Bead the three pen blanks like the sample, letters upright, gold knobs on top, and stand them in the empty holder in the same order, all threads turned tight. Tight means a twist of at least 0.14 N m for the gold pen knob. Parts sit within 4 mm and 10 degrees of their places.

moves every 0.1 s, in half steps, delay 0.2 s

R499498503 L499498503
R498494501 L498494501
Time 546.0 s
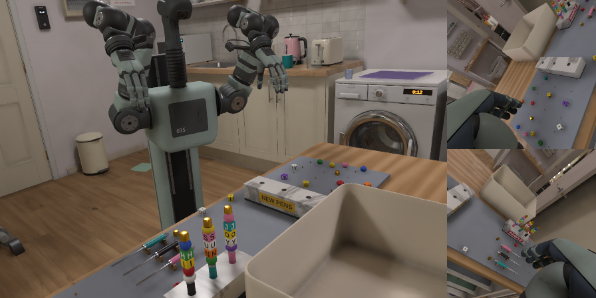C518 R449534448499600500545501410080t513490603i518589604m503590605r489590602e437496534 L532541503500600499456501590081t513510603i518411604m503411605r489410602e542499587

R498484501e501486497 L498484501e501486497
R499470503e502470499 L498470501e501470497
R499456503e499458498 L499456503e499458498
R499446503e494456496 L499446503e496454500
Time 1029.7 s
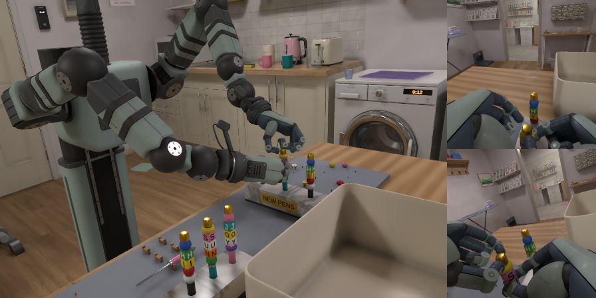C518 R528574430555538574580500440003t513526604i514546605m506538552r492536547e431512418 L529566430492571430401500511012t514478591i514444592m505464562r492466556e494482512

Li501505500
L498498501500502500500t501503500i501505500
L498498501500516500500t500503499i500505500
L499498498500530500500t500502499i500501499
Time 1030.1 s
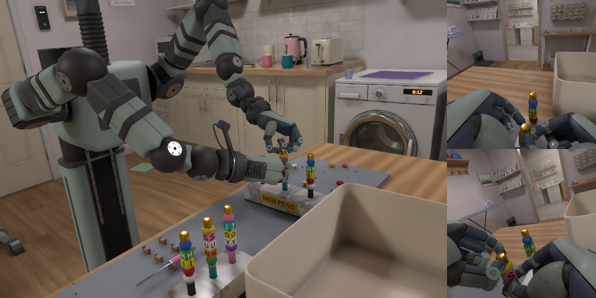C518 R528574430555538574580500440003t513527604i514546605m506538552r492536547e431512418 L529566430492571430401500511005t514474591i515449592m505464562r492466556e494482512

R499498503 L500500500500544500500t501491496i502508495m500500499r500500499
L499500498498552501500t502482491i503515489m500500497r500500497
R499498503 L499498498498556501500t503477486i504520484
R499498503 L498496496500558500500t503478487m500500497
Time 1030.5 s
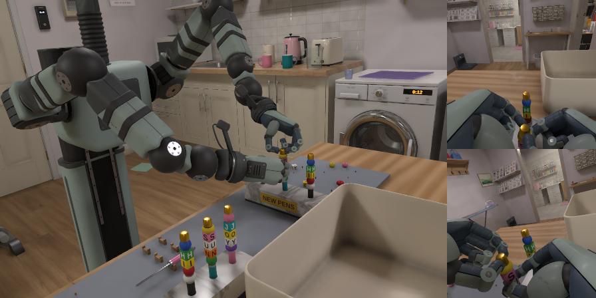C518 R528574430555538574580500440003t513526604i514546605m506538552r492536547e431512418 L529566429479571433405500530004t514475590i516452591m505464562r492466555e499484518

L496496495500558500500t502477486i504521485m500500497r500500498
L495496494498556501500t502477485r500500498
R500498504 L493496495498556501500m500500497r500500498
L491498495498556501500t502477483r500500498
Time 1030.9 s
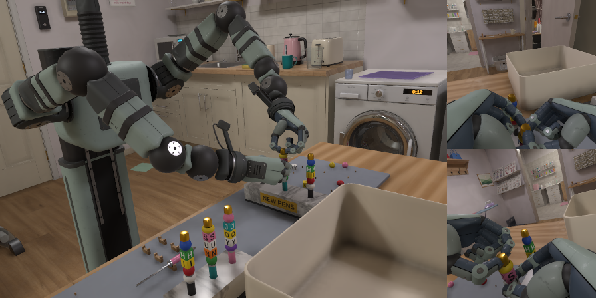C518 R528574430556538574580500440003t513526604i514546605m506538552r492536547e431512418 L529566429454571447424500566002t516473591i516453591m505464558r492466552e507491523

Rt505540476i508465475 L491498495498558501500
L491498495501558502500t501477483i505521484m500500498r500500498
L489496496501550502500
R501498502 L489498496500540500500
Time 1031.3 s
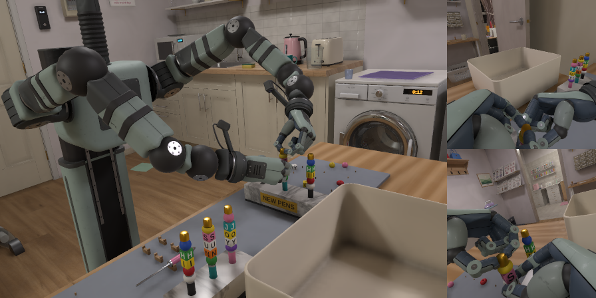C518 R528574430556538574580500440003t514526604i514546605m506538552r492536547e431512418 L528566430436571469457501590002t517473591i516453591m505464555r492466550e513503520

L490498498500524500500m500499499r500499499
Lt500482488i504517489
R499498503 Lt499493497i501506497m500499500r500500499
L491498500t500501500i500500501m500501501r500501501
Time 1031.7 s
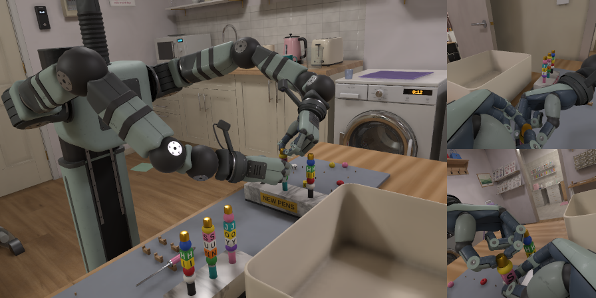C518 R528574430555538574580500440003t514526604i514545605m506538552r492536547e431512418 L528566430431571489484501599002t517473591i515453591m506463554r492466548e516516515

Li500499500r500501501
hold
Lt500501499i500499499
Lt500503499i500497499
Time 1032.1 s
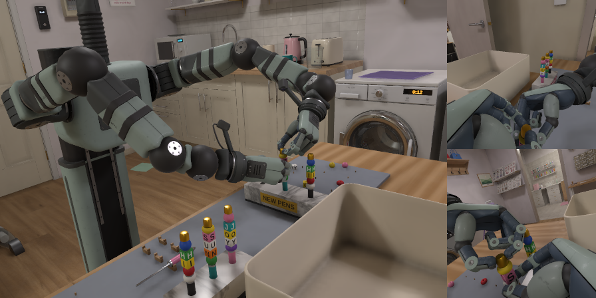C518 R528574430555538574580500440003t513526604i514546605m506538552r492536547e431512418 L528566430430571489485500599004t517474592i515452592m506463554r492466549e516517514

Lt499506499i499492499m500500502r500500502
Lt498508499i499489500m500500505r500500504
Lt497505500m500500505r500500505
Lt498502500m500500505r500500504
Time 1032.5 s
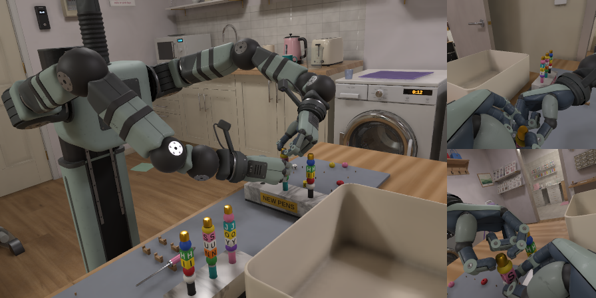C518 R529574430555538574580500440003t513527604i514546605m506538552r492536547e431512418 L527566430430571489485500599008t517477591i515449591m506464555r492466549e516517514

Lr500500503
Lt499499500m500500503
R496498500 L498498501
L498498501500496500500
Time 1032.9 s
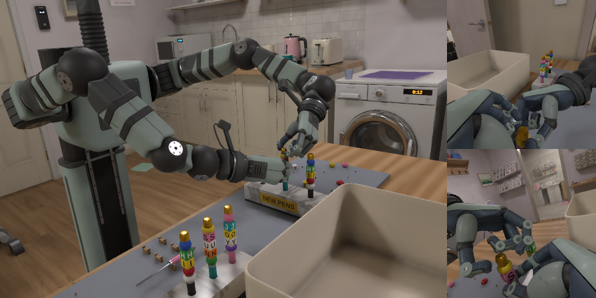C518 R529574431555538574580500440003t513527604i514546605m506538552r492536547e431512418 L527566430430571489485500599017t515482591i514440591m506464561r492466555e516516514

L498496501500474500500
L497492504500450500500
L497490508500430500500
L497494508502418499500
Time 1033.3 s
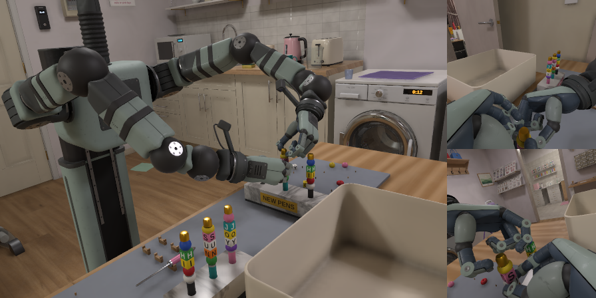C518 R529575430555538574580500440003t513527604i514546605m506538552r492536547e431512418 L528565429432570480472500596017t514481591i514440591m506464563r492466555e516512516

L496498506502410499500
L494504505504402498500
L493506508503400496500t500498500i500502500
L492504506500414496500t500496499i500503499
